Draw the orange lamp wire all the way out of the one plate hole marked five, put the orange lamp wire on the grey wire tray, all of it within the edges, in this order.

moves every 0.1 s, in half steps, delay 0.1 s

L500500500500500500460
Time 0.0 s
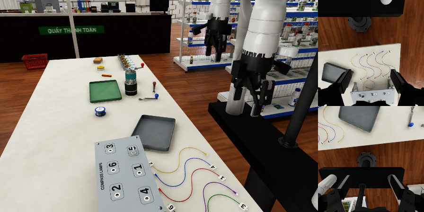C529 R550560452500600500481500598086e601488511 L556570371500600500519500402085e629489341

L494502498500498500500
L484504499500494500500
L464510499502484500500
L446516498504476500500
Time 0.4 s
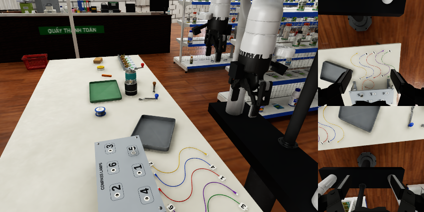C529 R550560452500600500481500598085e601488511 L553571371500600500522500403083e627490340

L431522495504470500500
L424522498504468500500
L422520498504466500500
L421520496502466500500
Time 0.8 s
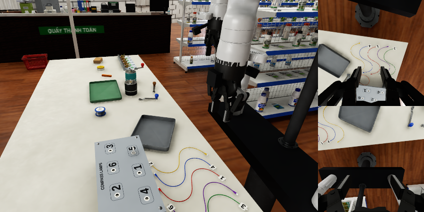C529 R550560452500600500481500598085e601488511 L540575370501600503542503409045e611495336

L425518496502466500500
L427518495504464502500
L429518495504464502500
L432516497504466500500
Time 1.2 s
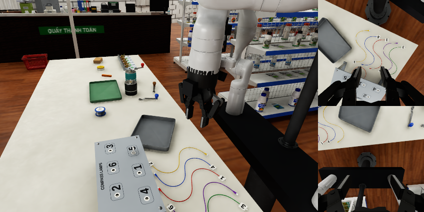C529 R550560452500600500481500598085e601488511 L521580368500600506568504427045e596502336

L434516497504466500500
L435514495502466502500
L438514499502466502500
L442514498504464502500
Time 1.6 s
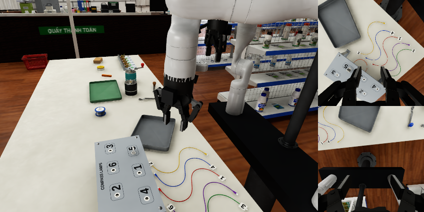C529 R550560452500600500481500598085e601488511 L506583368499600509585505447045e583509338

L446516496504464500500
L448514496504466500500
L450514498504466502500
L454514497504466502500
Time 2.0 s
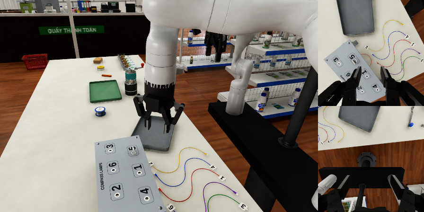C529 R550560452500600500481500598085e601488511 L494586367497599511596506472045e573517341

L458516499504466500500
L462516501502466500500
L464516499502464500500
L468514500504464502500
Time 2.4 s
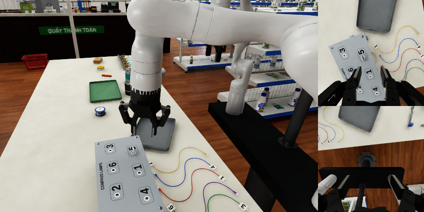C529 R550560452500600500481500598085e601488511 L485590367494599512600506499045e566523343

L474516500504466502500
L478514502504470500500
L484512501502476500500
L492508499500484500500
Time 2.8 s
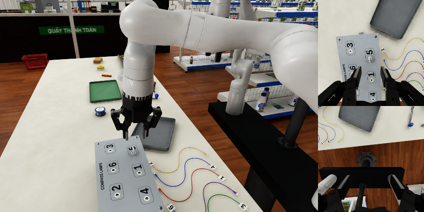C529 R550560452500600500481500598085e601488511 L480593367492599514597505522045e563527345

L496502500
L498502500500498502500
L500502500
hold
